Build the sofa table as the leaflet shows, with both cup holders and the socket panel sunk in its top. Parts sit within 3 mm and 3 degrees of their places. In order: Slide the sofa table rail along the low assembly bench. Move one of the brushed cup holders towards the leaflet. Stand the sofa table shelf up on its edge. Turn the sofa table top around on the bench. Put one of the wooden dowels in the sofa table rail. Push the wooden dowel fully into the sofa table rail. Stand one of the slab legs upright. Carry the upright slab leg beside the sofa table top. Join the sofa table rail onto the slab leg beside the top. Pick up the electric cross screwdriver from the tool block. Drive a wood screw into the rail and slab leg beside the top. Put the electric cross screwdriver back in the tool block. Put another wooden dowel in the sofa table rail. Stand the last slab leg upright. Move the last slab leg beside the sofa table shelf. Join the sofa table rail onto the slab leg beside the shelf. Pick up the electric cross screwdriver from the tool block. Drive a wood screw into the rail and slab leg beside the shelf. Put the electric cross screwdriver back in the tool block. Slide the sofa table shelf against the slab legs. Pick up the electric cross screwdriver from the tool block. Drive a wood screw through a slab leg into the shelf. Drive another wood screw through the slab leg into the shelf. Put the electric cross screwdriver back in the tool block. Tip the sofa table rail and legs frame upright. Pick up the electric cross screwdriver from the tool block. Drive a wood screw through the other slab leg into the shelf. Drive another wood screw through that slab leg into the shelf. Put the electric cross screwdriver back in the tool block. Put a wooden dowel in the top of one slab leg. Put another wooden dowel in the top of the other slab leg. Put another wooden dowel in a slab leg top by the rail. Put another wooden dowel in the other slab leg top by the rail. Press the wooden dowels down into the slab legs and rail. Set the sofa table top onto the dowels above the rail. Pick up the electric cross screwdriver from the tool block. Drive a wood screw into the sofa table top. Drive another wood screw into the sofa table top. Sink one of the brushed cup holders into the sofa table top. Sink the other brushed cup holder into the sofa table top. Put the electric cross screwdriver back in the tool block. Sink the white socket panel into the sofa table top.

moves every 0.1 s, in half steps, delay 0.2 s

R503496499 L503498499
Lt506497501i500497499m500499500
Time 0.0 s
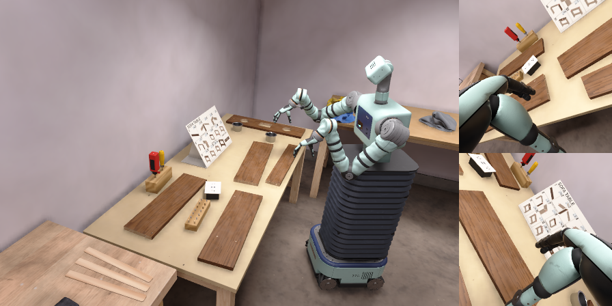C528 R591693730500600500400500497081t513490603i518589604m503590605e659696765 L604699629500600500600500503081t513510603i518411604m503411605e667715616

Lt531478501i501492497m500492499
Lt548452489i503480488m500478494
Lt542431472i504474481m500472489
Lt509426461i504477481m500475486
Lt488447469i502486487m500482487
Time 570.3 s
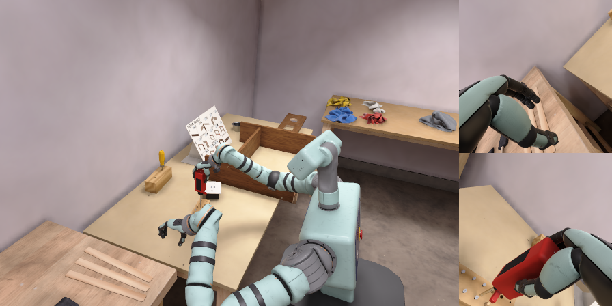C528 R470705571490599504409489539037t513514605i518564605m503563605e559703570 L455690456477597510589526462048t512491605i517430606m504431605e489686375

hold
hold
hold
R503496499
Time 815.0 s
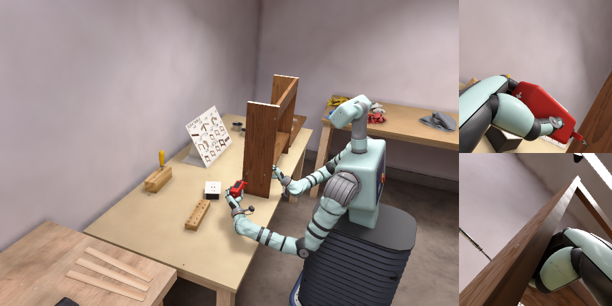C528 R553725628407510534491400503012t514527604i518551605m504552605e657734654 L514725579533489594590534472033t528483604i514434606m502441604e587745504

L504496506
L503496503
hold
hold
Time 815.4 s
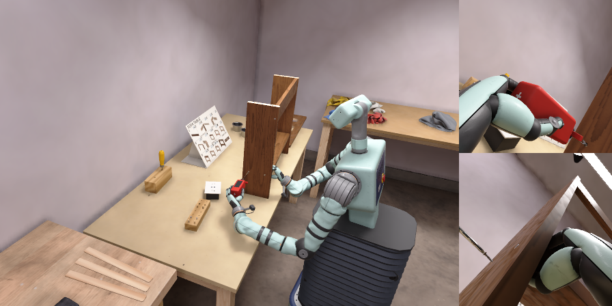C528 R553725628407510534491400503012t514527604i518551605m504552605e657734654 L515725582533489594590534472033t528483604i514434606m502441604e587745504

hold
Rm500485493
L503498499
hold
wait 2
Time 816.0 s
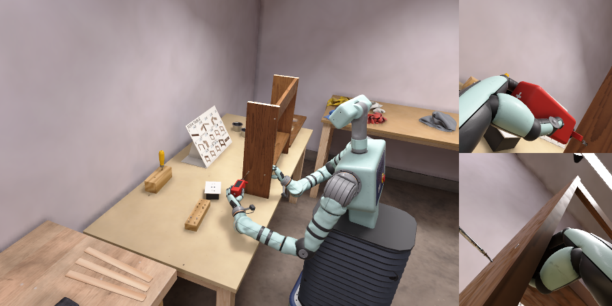C528 R553725628407510534491400503012t514527604i518551605m502552605e657734654 L515726582533489594590534472033t528483604i514434606m502441604e587745504

L501496503
R501498498 L503496505
L506496506
R501498496 L506496508
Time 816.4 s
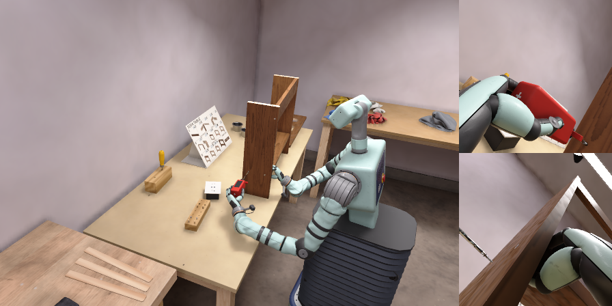C528 R553725628407510534491400503012t513527604i518551605m502552605e657734654 L515726582533489594590534472033t528483604i514434606m502441604e587745504

L506496513
R499496496 L508496515
R500496494 L510496516499500502500m500506499
L510494516
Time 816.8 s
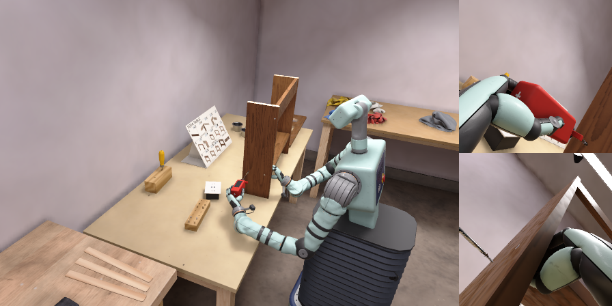C528 R553725628407510535491400503012t513527604i518552605m501552605e657734654 L515726582533488594590534472033t529482604i514434606m502441604e587745505

L510494516t487476493i503507500m502506499
L512494516
hold
L510494516e494498500
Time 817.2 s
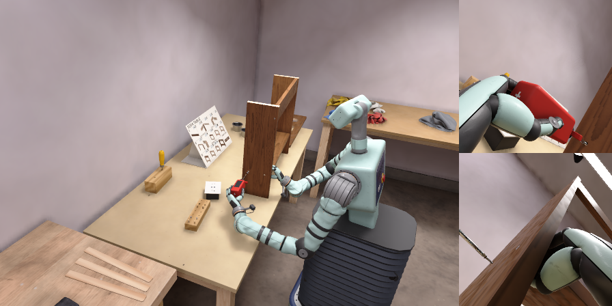C528 R553725628407510535491400503012t512527604i518551605m501552605e657734654 L515726583533489594590534473033t526483604i515433606m502440604e587745505

hold
hold
L510494516
hold
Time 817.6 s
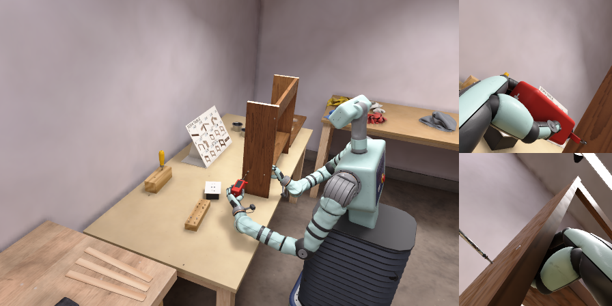C528 R553725628407510535491400503012t512527604i518551605m501552605e657734654 L516726583533489594590534472035t523484604i516433606m503439604e587745504

hold
hold
hold
L508494513
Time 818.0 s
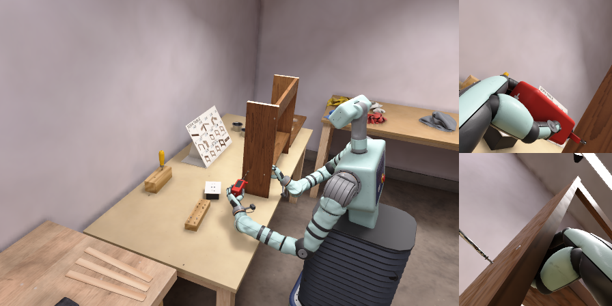C528 R553725628407510535491400503012t512527604i518551605m501552605e657734654 L516726584533489594590534472035t523484604i516433606m503439604e587745504

L508494513
L508494513
L508494513
Le496498501
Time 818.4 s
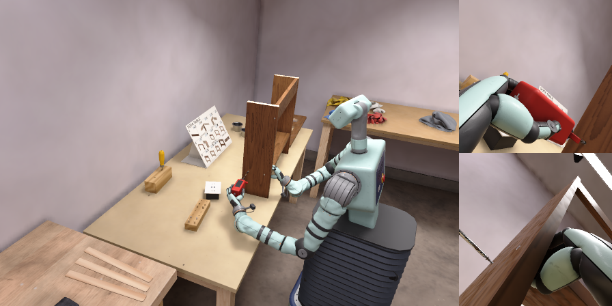C528 R553725628407510535491400503012t512527604i518551605m501552605e657734654 L516726584533489594590534472035t523484604i516433606m503439604e587745504

L508494513
hold
hold
L510494514
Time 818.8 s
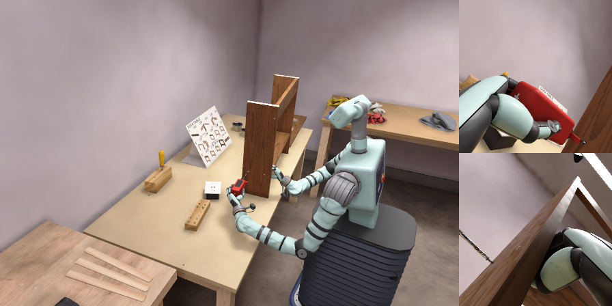C528 R553725628407510535491400503012t511527604i518551605m501552605e657734654 L516726584533489594590534472035t523484604i516433606m503439604e586744503

Rt510542471 L510496516
L511496518
L511494518
Rt508542472i498470483m503484492
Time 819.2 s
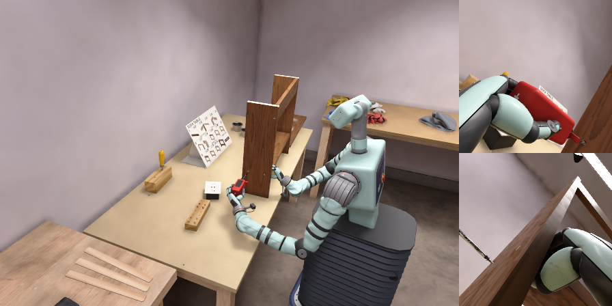C528 R553725628407510535491400503012t511527604i518551605m501552605e657734654 L516726585533489594590534472035t523484604i516433606m503439604e586744503

hold
hold
L510494516
L510494516
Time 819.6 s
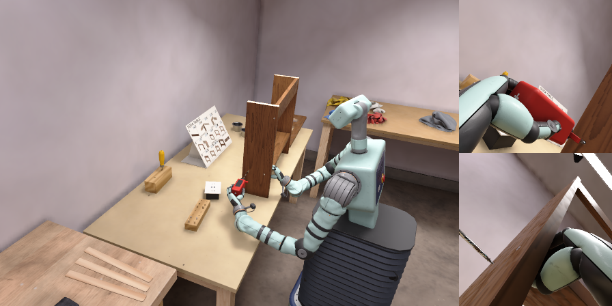C528 R553725628407510535491400503012t510527604i518551605m502552605e657734654 L516726585533488594590533472035t523484604i516433606m503439604e586744504

L510494516
L510494516
hold
L510494516
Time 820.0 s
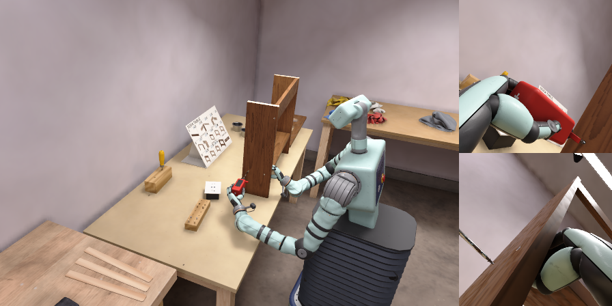C528 R553725628407510535491400503012t510527604i518551605m502552605e657734654 L516726585533488594590533472035t523484604i516433606m503439604e586744504

hold
hold
hold
L510494514
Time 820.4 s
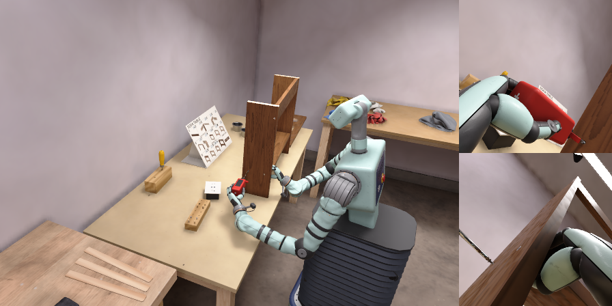C528 R553725628407510535491400503012t510527604i518551605m502552605e657734654 L516726586533489594590533472035t523484604i516433606m503439604e586744504

hold
L510494516
hold
Rt511542472
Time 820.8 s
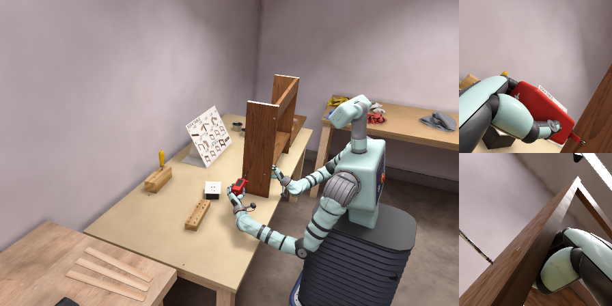C528 R553725629407510535491400503012t510527604i518551605m502552605e657734654 L516726586533489594590533472035t523483604i516433606m503439604e587744504

hold
hold
Rt509542472 L510494516
L511494518
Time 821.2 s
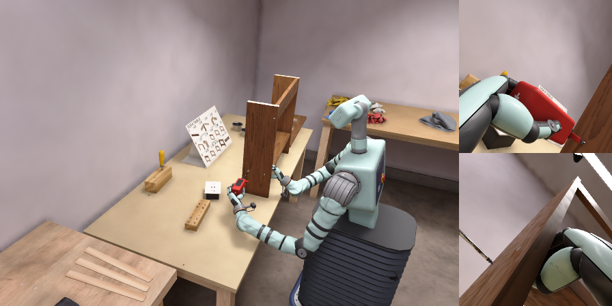C528 R553725629407510535491400503012t510527604i518551605m502552605e657734654 L516726586533489594590533472035t523483604i516433606m503439604e586744504

L512494521
L512494521
hold
hold
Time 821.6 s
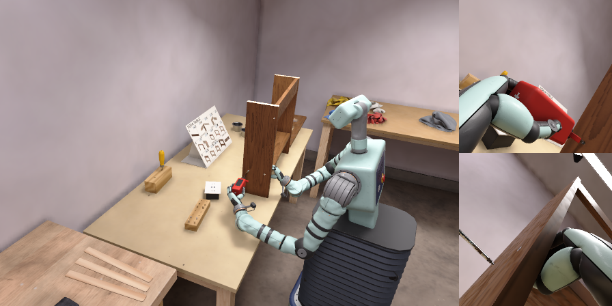C528 R553725628407510535491400503012t509527603i517551605m502552605e657734654 L516726586533488594590533472035t524483604i516433606m503439604e587745504

L513494519
hold
hold
L511494518
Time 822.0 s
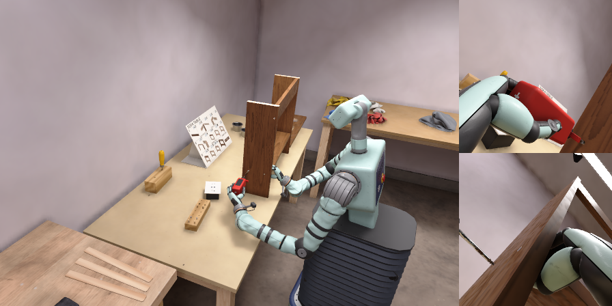C528 R553725629407510535491400503012t509527603i517551605m502552605e657734654 L517726587533488594590533472035t524483604i516433606m503439604e587745505

hold
hold
hold
L512494516
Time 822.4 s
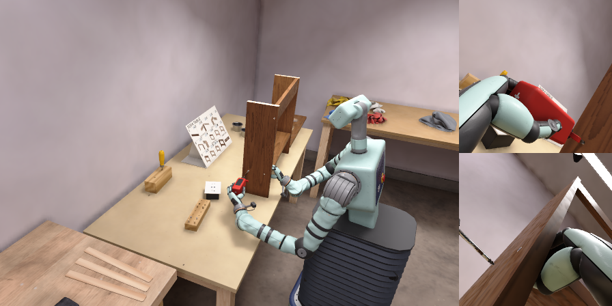C528 R553725629407510535491400503012t509527603i517551605m502552605e657734654 L517726587533488594590533472035t524483604i516433606m503439604e587745505

hold
L512494516
hold
hold
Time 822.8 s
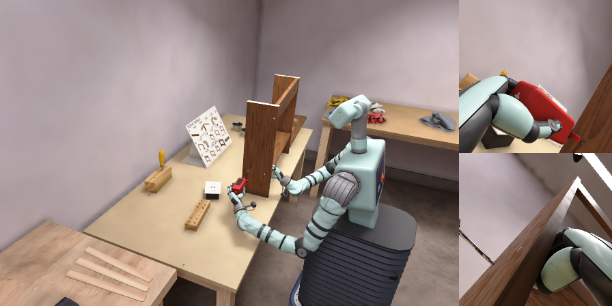C528 R553725629407510535491400503012t509527603i517551605m502552605e657734654 L517726587533488594590533472035t524483604i516433606m503439604e587745505

hold
hold
L510494516
hold
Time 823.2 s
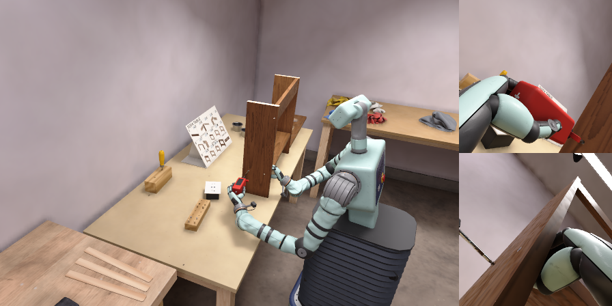C528 R553725629407510535491400503012t509527603i517551605m502552605e657734654 L517726587533489594590533472035t524483604i516433606m503439604e587745505

hold
hold
L511494518
L512494521
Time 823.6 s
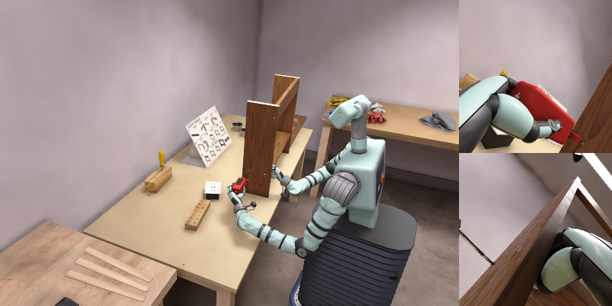C528 R553725629407510535491400503012t509527603i517551605m502552605e657734654 L517726588533489594590533472034t524483604i516433606m503439604e587745505

hold
L514494521
hold
hold
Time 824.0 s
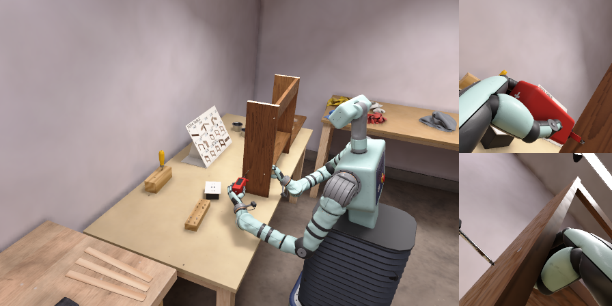C528 R553725629407510535491400503012t508527603i517551605m502552605e657734654 L517726588533488594590533472034t525483604i516433606m503440604e587745505

hold
hold
hold
L511494518
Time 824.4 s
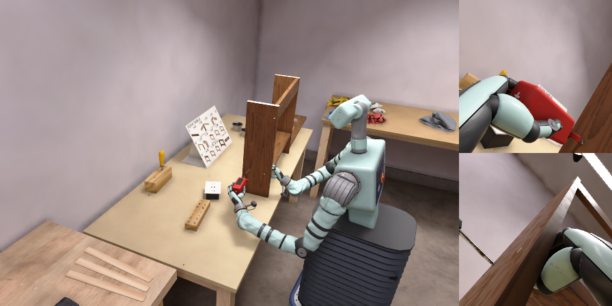C528 R553725629407510535491400504012t508527603i517551605m502552605e657734654 L517726588533488594590533472034t525483604i516433606m503440604e587745505

hold
hold
hold
L511494518
